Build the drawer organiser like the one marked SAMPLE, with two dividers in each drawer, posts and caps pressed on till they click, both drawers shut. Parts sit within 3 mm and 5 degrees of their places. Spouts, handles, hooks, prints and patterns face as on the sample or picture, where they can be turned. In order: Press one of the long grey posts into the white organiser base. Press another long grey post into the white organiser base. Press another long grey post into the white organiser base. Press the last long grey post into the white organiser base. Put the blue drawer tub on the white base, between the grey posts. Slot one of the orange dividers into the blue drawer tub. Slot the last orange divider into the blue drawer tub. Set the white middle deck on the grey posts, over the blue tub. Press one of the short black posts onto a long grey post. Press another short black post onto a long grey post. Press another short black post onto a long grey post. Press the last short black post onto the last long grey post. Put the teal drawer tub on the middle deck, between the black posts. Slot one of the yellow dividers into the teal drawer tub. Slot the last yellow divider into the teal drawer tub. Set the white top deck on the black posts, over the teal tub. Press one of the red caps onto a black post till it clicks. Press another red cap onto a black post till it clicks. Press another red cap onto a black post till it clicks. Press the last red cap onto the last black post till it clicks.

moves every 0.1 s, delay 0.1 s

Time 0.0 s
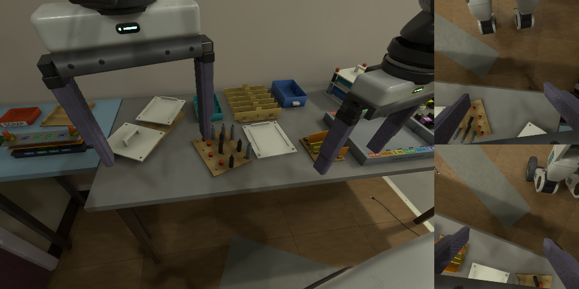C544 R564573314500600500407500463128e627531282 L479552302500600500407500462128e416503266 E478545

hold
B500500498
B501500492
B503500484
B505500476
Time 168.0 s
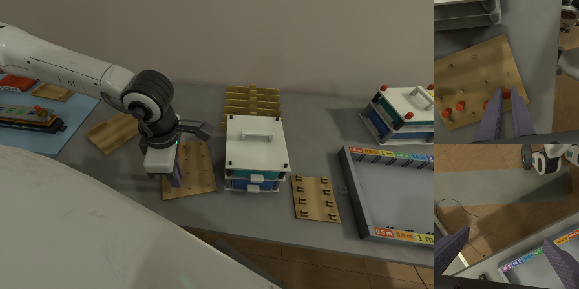C551 R624571236500600500431500573128e621529165 L475613311500600500499500400014e403528321 E529552

L505451500
L507446500e504477498
L513446500e511472501
L520449500
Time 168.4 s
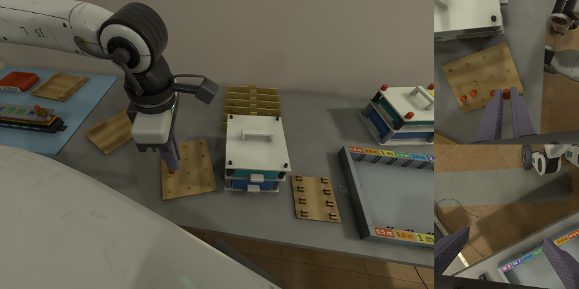C551 R624571236500600500431500573128e621529166 L477591312500600501499501400014e402520319 E529552

L528459500
L536471500
L544486500
L547499501
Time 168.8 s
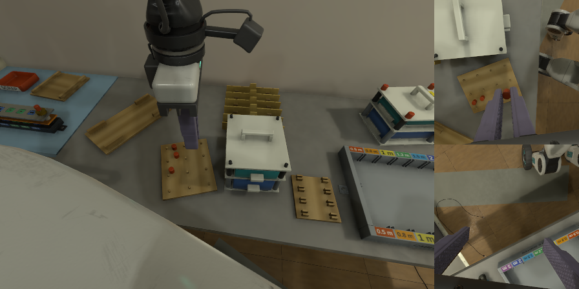C551 R624571236500600500431500573128e621529166 L491574311499600500499500400014e414508322 E529552

L540507501
L530511500e530496505
L518512500
L507511500
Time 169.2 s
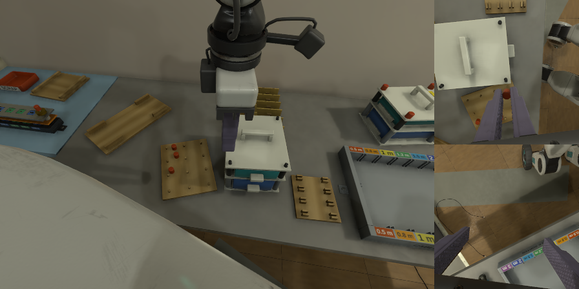C551 R624571236500600500431500573128e621529166 L506577311499600500498500400014e433505327 E529552

L501507501
hold
hold
hold
L500508500
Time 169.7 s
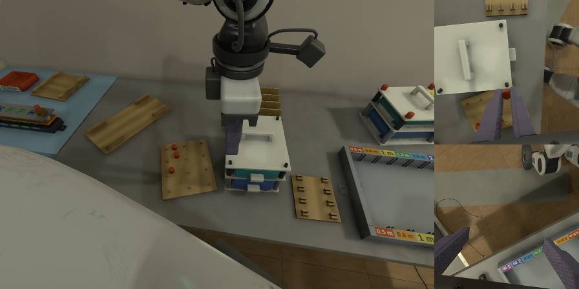C551 R624571236500600500431500573128e621529166 L507580312500600500499500400014e434505327 E529552

L500516500
L500519500
L500519500
L500515500
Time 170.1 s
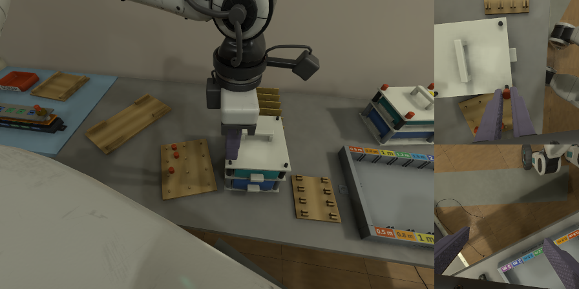C551 R624571236500600500431500573128e621529166 L507585311500600500499500400014e435508328 E529552

L500511500
L500508500
L500508500
hold
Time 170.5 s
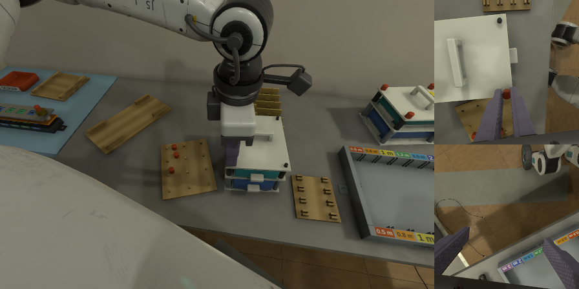C551 R624571236500600500431500573128e621529166 L507591311500600500499500400014e436511329 E529552

hold
hold
L500502500500500500510
L500502500500500500508
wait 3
